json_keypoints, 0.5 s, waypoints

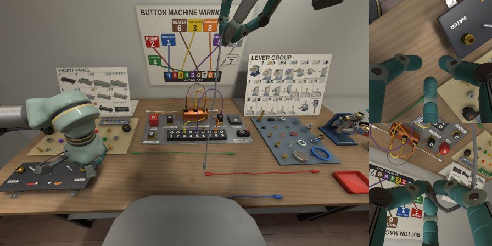R 431 -92 501, 43 27 -86, -16 96 23, 11, tips 0 -14 147, 11 6 148, -11 6 147. L 329 308 150, 0 29 -96, 0 96 29, 25, tips 0 20 147, 17 -10 147, -18 -10 147. Base. Head 0 42. Camera 108 1 548, 74 0 -68, 0 -100 0
{"right": {"points": [378.7, -124.8, 604.4, 433.0, -106.6, 497.8, 428.1, -77.2, 504.7], "thumb": [0.0, -14.4, 146.9], "index": [11.3, 5.8, 148.1], "middle": [-11.1, 6.5, 147.2]}, "left": {"points": [329.1, 272.7, 264.3, 329.0, 329.3, 156.2, 329.0, 286.7, 143.1], "thumb": [0.0, 20.0, 146.8], "index": [17.3, -10.5, 146.9], "middle": [-17.8, -10.4, 146.7]}, "base": [0.0, 0.0, 0.000], "head": [-0.001, 0.741]}

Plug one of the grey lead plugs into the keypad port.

{"right": {"points": [379.3, -124.8, 604.4, 432.7, -101.5, 499.0, 429.4, -82.2, 503.5], "thumb": [0.0, -12.8, 146.3], "index": [7.9, 4.3, 145.5], "middle": [-8.1, 4.0, 146.0]}, "left": {"points": [329.6, 273.9, 264.3, 329.3, 329.6, 155.7, 329.4, 287.3, 143.0], "thumb": [0.0, 20.4, 146.8], "index": [17.7, -10.5, 146.9], "middle": [-18.2, -10.9, 147.3]}, "base": [0.0, 0.1, -0.001]}
